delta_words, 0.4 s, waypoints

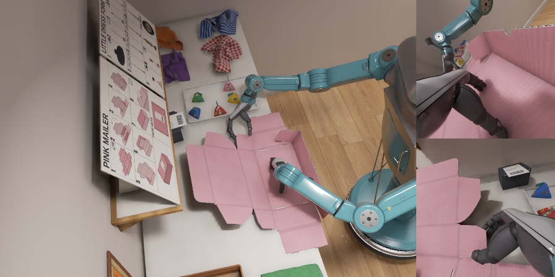R -26 1396 1023, 19 63 -76, -95 30 1, 50, tips 15 14 124, 22 79 126, 4 79 126. L 102 1418 818, -14 99 1, 13 3 -99, 96, tips 16 13 123, 21 -101 126, 4 -97 125. Base. Camera 2213, -10 80 59, 99 12 0

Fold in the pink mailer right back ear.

R right 28 up 9 near 2 tipnear 1 ccw 6 tipleft 2 close 1t500500500i500500500m500500500 L right 1 down 17 tipnear 1 tipright 1 close 2t499495502i501499500m500496501 B500500500
